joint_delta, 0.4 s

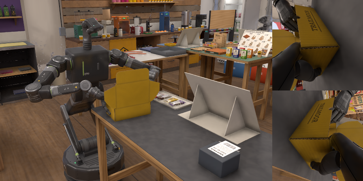R joints 73 44 -72 114 49 -45 -22, 544 -68 36, 65 0 -76, 10 99 8, 7, tips 15 29 125, 21 51 125, 4 51 126, -13 52 122, -28 52 110. L joints 60 52 -53 106 80 -47 -68, 563 157 28, 66 -7 -75, 8 100 -2, 4, tips 11 -41 123, 21 -60 124, 4 -60 125, -12 -61 121, -27 -61 110. Torso joints 188. Base. Camera 1795 -678 643, -80 50 -32, 53 84 -2

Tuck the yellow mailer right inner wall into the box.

R501501501498506505498493t505540480i498479490m501489493r501493497l501495498 L477501494498485531479496t507479491i500505498m500505497r500502499l500502500 T499 B500500500
